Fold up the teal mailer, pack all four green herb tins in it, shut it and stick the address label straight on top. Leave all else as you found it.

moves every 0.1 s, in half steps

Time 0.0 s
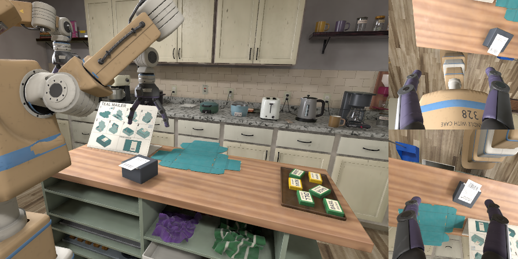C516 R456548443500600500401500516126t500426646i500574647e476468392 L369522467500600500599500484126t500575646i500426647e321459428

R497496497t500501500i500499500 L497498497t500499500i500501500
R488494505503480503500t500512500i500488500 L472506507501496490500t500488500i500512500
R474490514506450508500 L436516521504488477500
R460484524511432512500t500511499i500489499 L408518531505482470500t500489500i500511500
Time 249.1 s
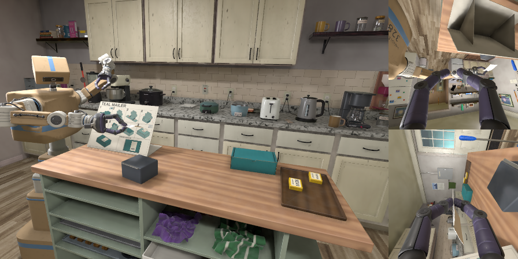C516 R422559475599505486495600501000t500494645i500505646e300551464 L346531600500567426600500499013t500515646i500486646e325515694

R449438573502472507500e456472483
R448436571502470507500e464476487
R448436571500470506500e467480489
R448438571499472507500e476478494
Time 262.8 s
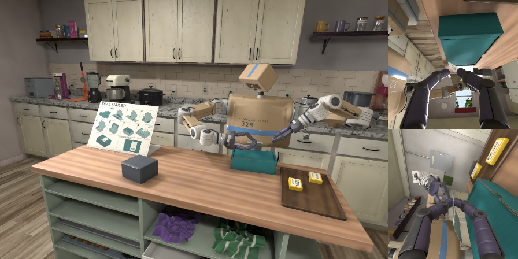C516 R576584490599504490494598479000t500494645i500505646e489565558 L605581502428567520473500404013t500515646i500486646e707548502

R502516504
hold
hold
hold
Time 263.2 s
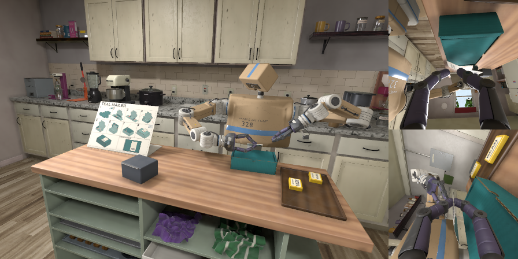C516 R576585491599504490494597479000t500494645i500505646e490566557 L605581502428567520473500404013t500515646i500486646e707548502

R500498500
hold
hold
L499498501
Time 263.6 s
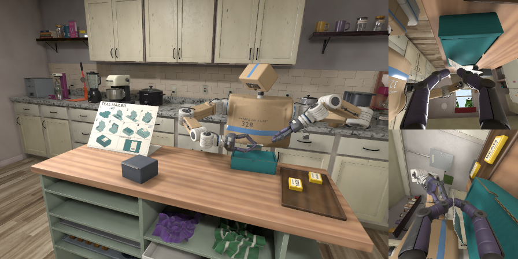C516 R576585490599504490494598479000t500494645i500505646e490566557 L605581502428567520473500404013t500515646i500486646e707548502

hold
hold
hold
R499504501489500504500 L486500507
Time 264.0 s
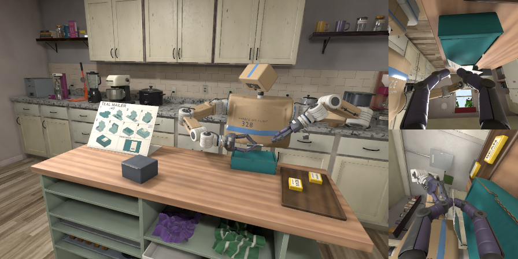C516 R576585490599504490494597477000t500494645i500505646e490566557 L605581502428567520473500404013t500515646i500486646e707548502

R500512500479498506500 L472504510e477496490
R500512500475498507500 L467508511500498500500
R500508503475500507500 L467508511
R500502503475500507500 L468506512
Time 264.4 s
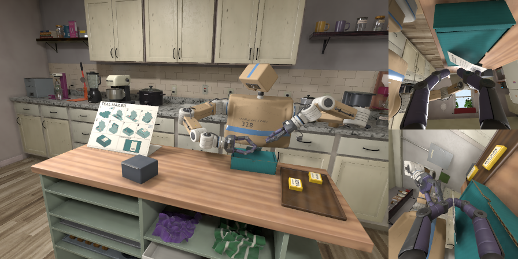C516 R576588490599507489489591460000t500494645i500505646e490565556 L598583504428567520473500404013t500515646i500486646e702548500

R500502503474500509500 L468506512
R502502504472500507500 L468506512
R502500504473500506500 L468506512
R502502504475500507500 L468506512
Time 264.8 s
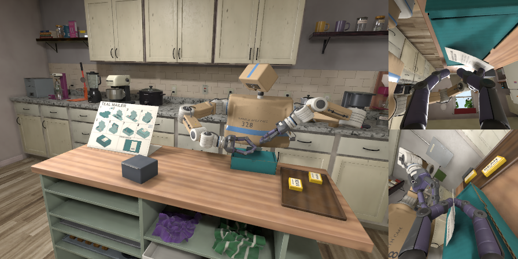C516 R576589490599510488484580443000t500494645i500505646e490563556 L590585506428567520473500404013t500515646i500486646e695549498

R500502506475500507500e504484496 L469508510
R500500506474500509500 L468508512
R502500507475500507500 L469506510
R503500505486500504500 L482502508
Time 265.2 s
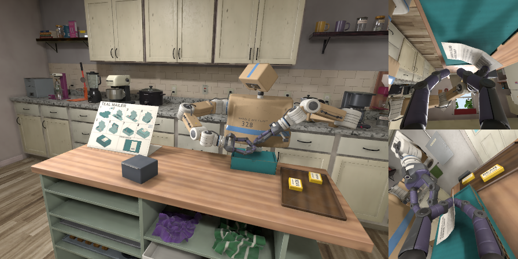C516 R576590491598513485480568429000t500494645i500505646e489559557 L583587508428567520473500404013t500515646i500486646e688549496

hold
R501498501
hold
hold
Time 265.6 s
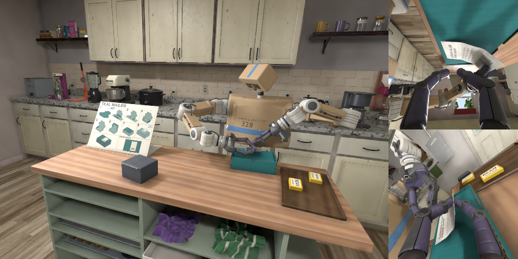C516 R576590491598513485480567429000t500494645i500505646e489559557 L583587508428567520473500404013t500515646i500486646e687549496

hold
hold
R501494501514500496500
R501492499528500493500
R500492497533500489500
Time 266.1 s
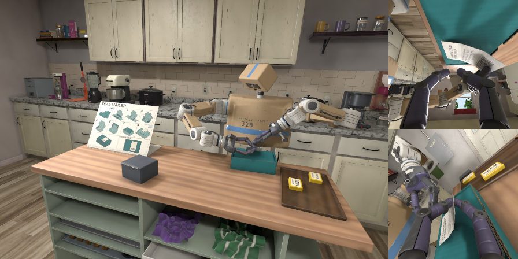C516 R576589490599511487483577439000t500494645i500505646e490561556 L583587508428567520473500404013t500515646i500486646e687549496

R500490500533502489500
R501492501535504491500
R501492501532504491500
R500494503518506495500
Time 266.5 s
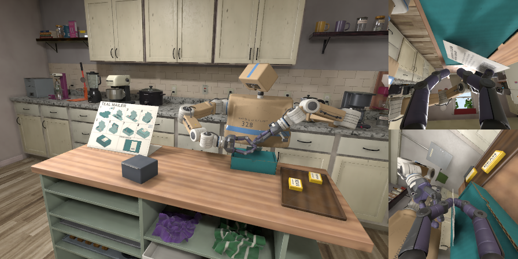C516 R576588490599508487487590458000t500494645i500505646e489564557 L583587508428567520473500404013t500515646i500486646e687549496

R502496504504506498500
R500498503486504504500
R500502503472500510500
R502504504465500512500
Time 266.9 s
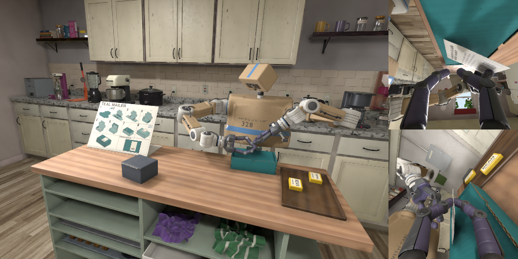C516 R576588490598509484484586451000t500494645i500505646e488562558 L583587508428567520473500404013t500515646i500486646e687549496

R503504505465500512500
R503502505467500511500
R502502507468500509500
R502502507481500507500
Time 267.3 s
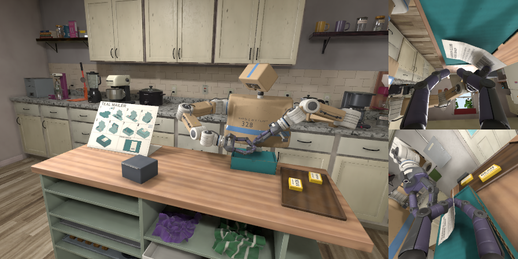C516 R576589491597512481478569431000t500494645i500505646e488559558 L583587508428567520473500404013t500515646i500486646e687549496

hold
hold
R501496501
hold
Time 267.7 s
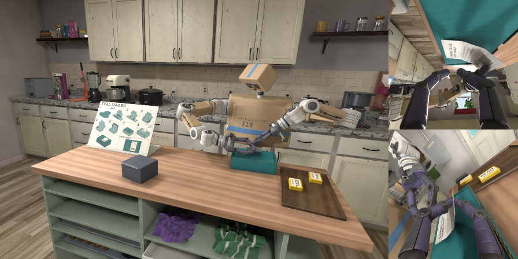C516 R576590491597513481477567430000t500494645i500505646e487559558 L583587508428567520473500404013t500515646i500486646e687549496

hold
L500516500
L500534500
L501540501
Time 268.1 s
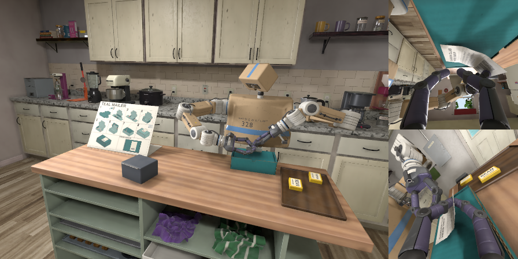C516 R576590491597513481477567430000t500494645i500505646e488559558 L583591507428567520473500404013t500515646i500486646e687552496

L503538500
L501530501
L501522501
L501518501
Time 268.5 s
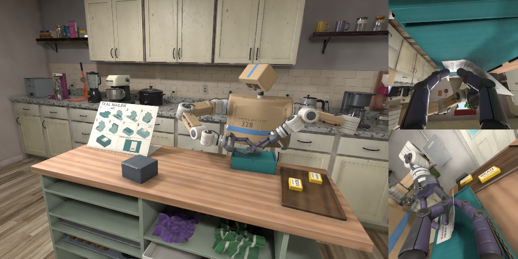C516 R576590491597513481477567430000t500494645i500505646e488559558 L583597507428566520473500404013t500515646i500486646e688556495

L501518501
L503518503
L504518501i500496503
Lt500499500i500499501
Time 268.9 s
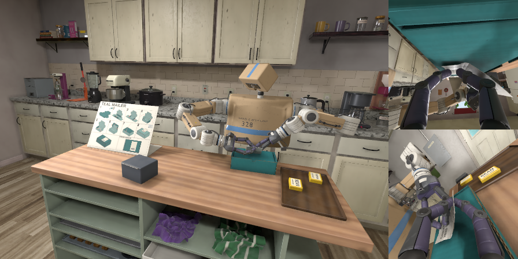C516 R576590491597513481477567430000t500494645i500505646e488559558 L583598507427565520473499404008t500514645i500489644e688557496

Lt500496499i500504499
Lt500495499i500505499
Lt500496499i500504499
Rt500518490i500473484
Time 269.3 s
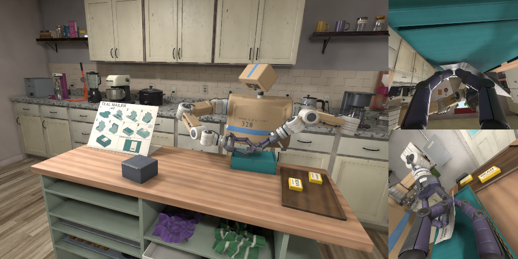C516 R576590491597513481477567430000t500494645i500505646e488559558 L582598506427565519473499404002t500511644i500493644e688557496

Rt500506497i500490495 Lt500499500i500499501
Rt500499500i500501500 Lt500501501i500497502
Rt500497500i500503500 Li500496502
Rt500495500i500505500 Lt500502501
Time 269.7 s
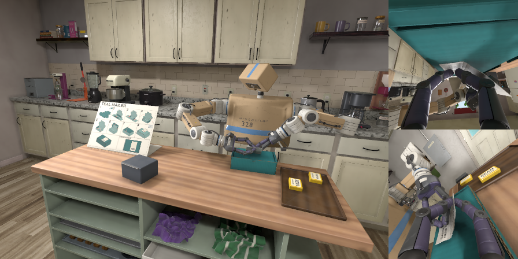C516 R576590491597513481477567430000t500493645i500507646e488559558 L582598507427565519473498404002t500511644i500493644e688557496

Rt500491500i500509500 Li500495502
Rt500494501i500510500 Li500494502
Ri500509501
Rt500499501i500506501 Lt500502502
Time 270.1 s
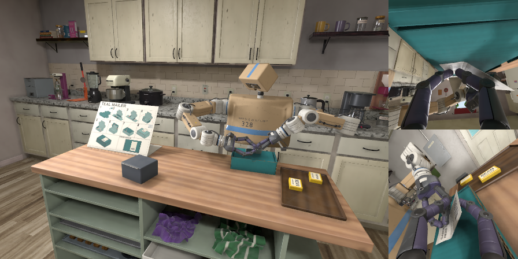C516 R576590491597513481477567430014t500485646i500515646e488559558 L582598507427565519473498404003t500512644i500493644e688557496

hold
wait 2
Li500495502
Ri500501501
hold
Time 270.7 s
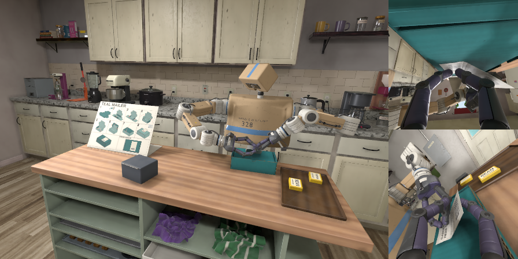C516 R576590491597513481477567430017t500485646i500518647e488559558 L583598507427565519473498404004t500512645i500491644e688557496

R501494499i500499500 Lt500503501
R501492496
R499492492
R498490490
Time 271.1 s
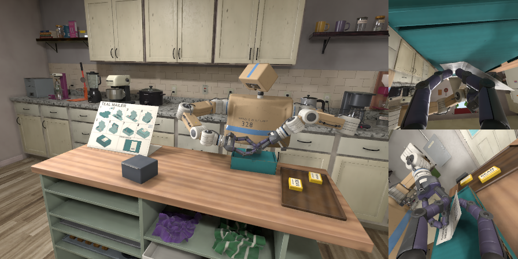C516 R576589491597513481477568430014t500485646i500515646e488559558 L583598507427565519473498404004t500512644i500492644e688557496

R498488490i500501501 Lt500501501i500497502
R496488489 Lt500500501i500498502
R496488489i500501501 Lt500498500i500499501
R501494496
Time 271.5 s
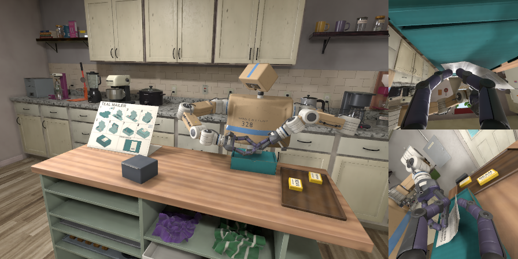C516 R575588488597513481477567430015t500485646i500516647e489559557 L583598507427565519473498404005t500513645i500492644e688557496

R501494499 Lt500499500i500498501
hold
Lt500500501i500497502
hold
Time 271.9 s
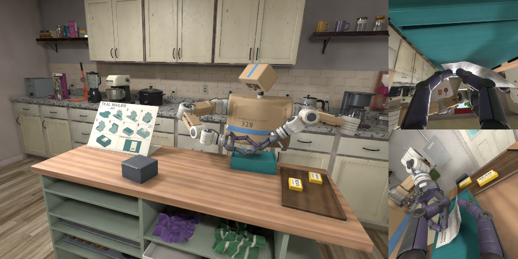C516 R575587488597513481477567430015t500485646i500516647e489559557 L583598507427565519473498404005t500513645i500492644e688557496

hold
Li500496502
hold
R500498503 Lt500501501
hold
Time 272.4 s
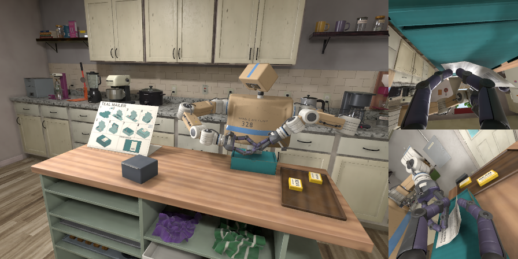C516 R575587488597513481477567430015t500485646i500516647e489559557 L583598507427565519473498404005t500513645i500492644e688557496

R500498503 Li500495502
hold
hold
R500496500
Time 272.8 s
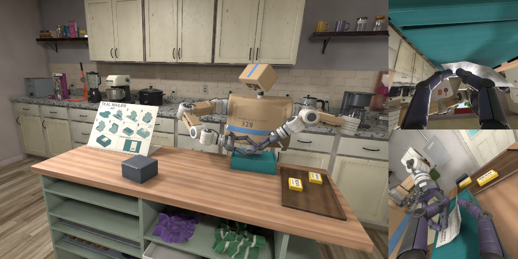C516 R575587488597513481477567430015t500485646i500516647e489559557 L583598507427565519473498404005t500513645i500491644e688557496

R500496497
R500494497
R500494497
hold
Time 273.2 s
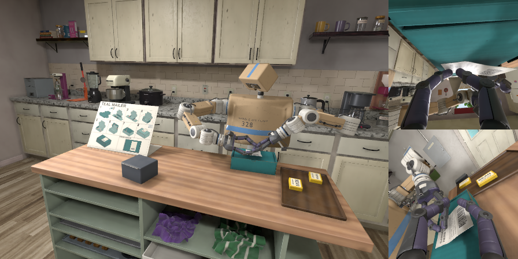C516 R575587487597513481477567430015t500485646i500516647e489559557 L583598507427565519473498404005t500513645i500491644e688557496

hold
hold
R479482497
R454464492 L503514505
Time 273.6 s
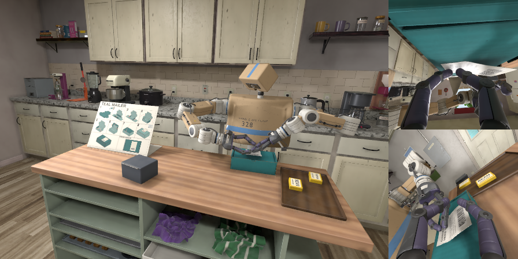C516 R571584486597513481477567430015t500485646i500516647e489558557 L583598507427565519473498404005t500513645i500491644e688557496

R443458489 L503496505
R441458491 L503478505
R436452500 L499466492
R431448511 L494466476t500501500i500498501
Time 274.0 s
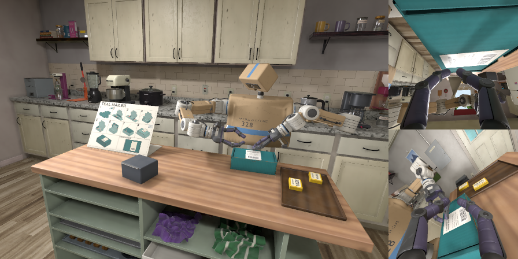C516 R557575485597513480477567430015t500485646i500516647e485555561 L583593505428567520473500404011t500514646i500487646e687554495

R429450520 L491480465
R425448525 L489490455
R425448525 L489496453i500499500
R431450524 L489500455
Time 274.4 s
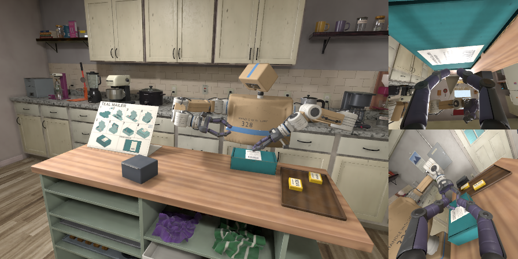C516 R541564489597513480477567430015t500485646i500516647e480551568 L580592495428567520473500404013t500515646i500486647e684552495

R461470517 L494510471
R491488508 L498518487
L503520497
L504522501
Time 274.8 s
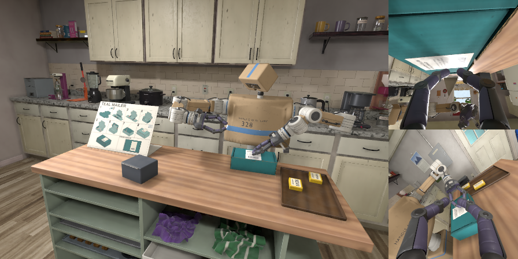C516 R537562491597513481477567430015t500485646i500516647e479550570 L579596492428567520473500404013t500515646i500486647e682553495

L503522503e500510500
L500520503e499508501
L503512503e497504497
hold
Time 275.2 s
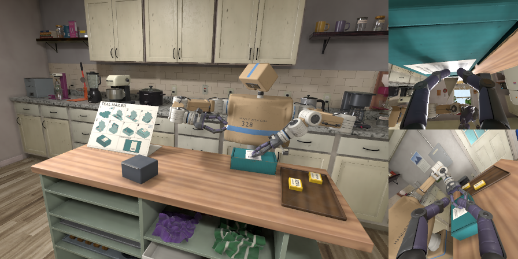C516 R537562491597513481477567430015t500485646i500516647e479550570 L579598493428566520473500404012t500515646i500487645e683555495

L503512500
hold
hold
Li500498502
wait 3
R504496501 Li500498502
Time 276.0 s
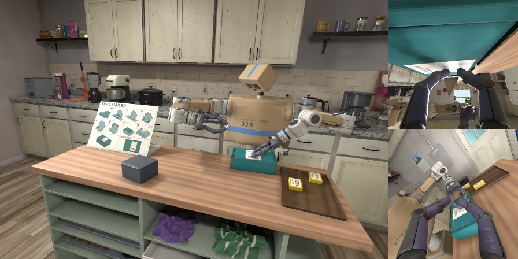C516 R537562491597513481477567430015t500485646i500516647e479550570 L579598492428566520473500404013t500515646i500486646e683555495

Li500498503
hold
R501498501
Rt500489500i500511500 L501504501t500513500i500483502
Rt500487500i500512500 L501488501i500479502
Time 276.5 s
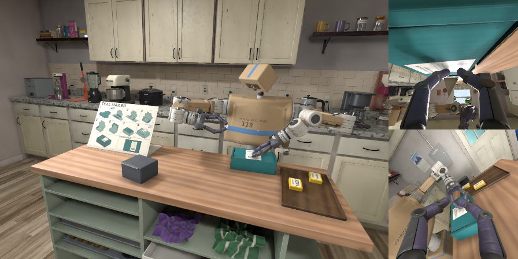C516 R537562491597513481477567430018t500482646i500517647e479550570 L579598492428566520473500404016t500518646i500485647e682554495

L503472503t500511500i500477501
L503458505i500487500
L517452505i500500499
L541448502i500506499
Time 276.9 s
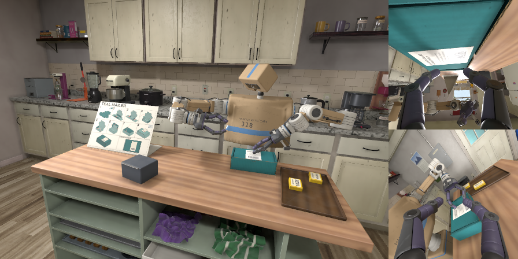C516 R537562491597513481477567430039t500472646i500527647e479550570 L580591492428567520473500404047t500528646i500466648e683550495

L564450500
L577452501i500504499
L582452501
L584452502
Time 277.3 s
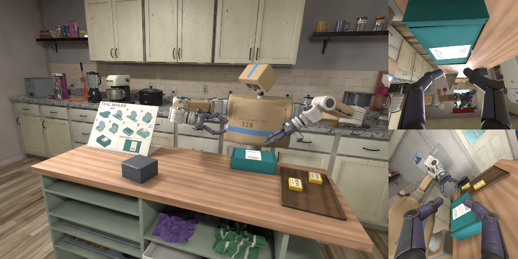C516 R537562491597513481477567430039t500472646i500527647e479550570 L595580492428567519474500403041t500529646i500472647e696546498

L584452502
L584452502
L565464502
L530482502
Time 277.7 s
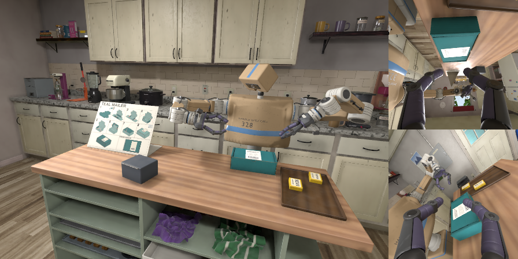C516 R538562491597513481477567430039t500472646i500527647e479550570 L612571492428567519474500403040t500529646i500472646e709543504

hold
hold
hold
L503498503
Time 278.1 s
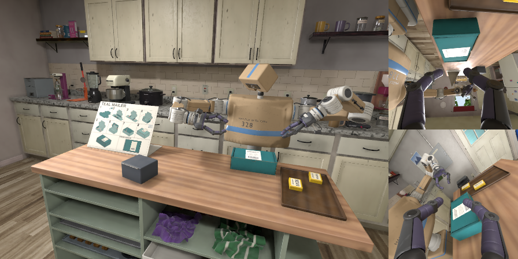C516 R537562490597513481477567430039t500472646i500527647e479550570 L612571492428567520473500404040t500529646i500472646e709542504

hold
hold
hold
hold
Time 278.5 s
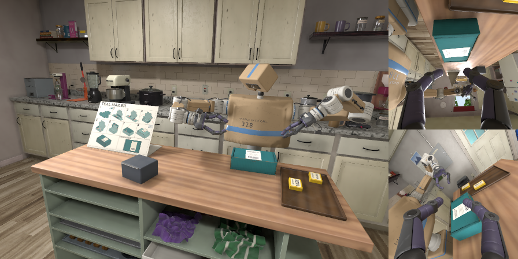C516 R537562490597513481477567430039t500472646i500527647e479550570 L613571492428567520473500404040t500529646i500472646e709542504

hold
hold
hold
hold
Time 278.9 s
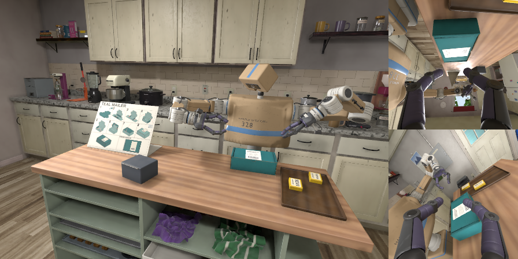C516 R537562490597513481477567430039t500472646i500527647e479550570 L613571492428567520473500404040t500529646i500472646e709542504

done
